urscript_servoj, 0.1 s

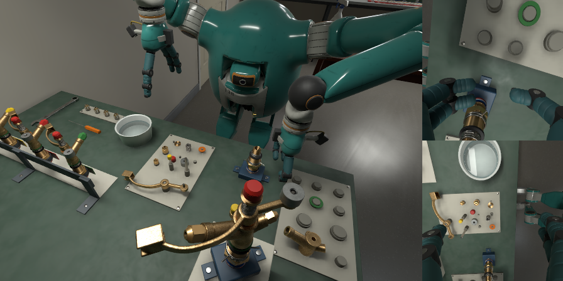R joints 148 73 -99 113 -56 87 64, 418 -163 248, -1 0 -100, -100 -1 1, 126, tips 0 -75 146, 12 74 147, -12 74 147. L joints 133 73 -113 116 -74 66 75, 454 210 79, -1 0 -100, 97 25 -1, 41, tips 0 30 130, 12 -28 130, -12 -28 131. Torso joints 411. Base. Camera 881 174 537, -67 -27 -69, -39 92 2
servoj([2.5762, 1.2792, -1.7319, 1.9663, -0.9840, 1.5211, 1.1187]) # right
rq_move(0) # right
set_thumb([0.000, -0.075, 0.146]) # right
set_index([0.012, 0.074, 0.147]) # right
set_middle([-0.012, 0.074, 0.147]) # right
servoj([2.3238, 1.2799, -1.9770, 2.0196, -1.2865, 1.1586, 1.3118]) # left
rq_move(172) # left
set_thumb([0.000, 0.030, 0.130]) # left
set_index([0.012, -0.028, 0.130]) # left
set_middle([-0.012, -0.028, 0.131]) # left
set_torso([0.411])
set_base([0.000, 0.000, 0.0000])

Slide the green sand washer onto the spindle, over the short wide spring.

servoj([2.5784, 1.2789, -1.7310, 1.9650, -0.9831, 1.5234, 1.1191]) # right
servoj([2.2880, 1.3540, -2.0261, 1.9857, -1.3240, 1.1367, 1.3581]) # left
rq_move(171) # left
set_index([0.012, -0.029, 0.130]) # left
set_middle([-0.012, -0.029, 0.131]) # left
